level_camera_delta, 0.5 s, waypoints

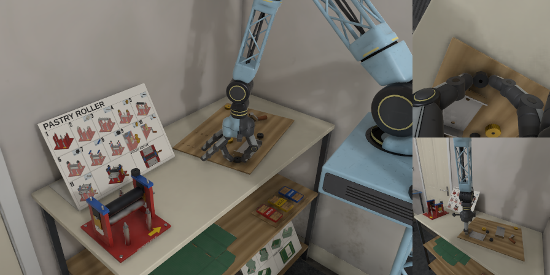R 110 825 1209, 0 100 0, -100 0 8, 24, tips 0 -26 176, 30 121 160, 0 22 178, -30 125 157. Camera 1707, 0 52 85, 100 1 0

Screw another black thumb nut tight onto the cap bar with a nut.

R500487500500500500481t500522491i500489509m500466484r500486511
